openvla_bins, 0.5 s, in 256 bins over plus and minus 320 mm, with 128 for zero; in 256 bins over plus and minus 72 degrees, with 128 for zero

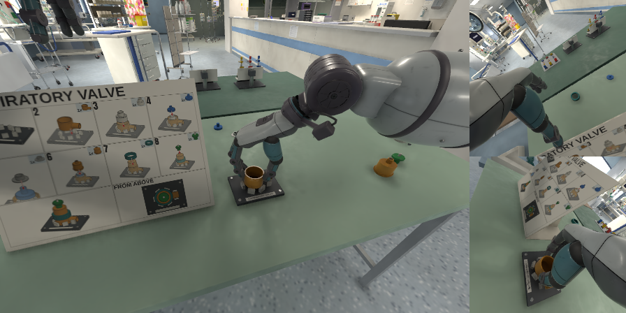R 48 40 470, 0 79 62, -94 -20 26, 41, tips 21 25 153, 29 86 155, 6 87 154. L -339 -245 355, -1 79 62, 27 60 -76, 119, tips 21 14 152, 30 -130 154, 6 -130 154. Base. Camera 380, 0 -79 -62

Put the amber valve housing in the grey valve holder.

128 132 131 128 128 128 89 127 120 130 128 134 129 128 131 129 128 128 128 128 128 128 255 128 128 128 128 128 128 128 128 128 128 128 128
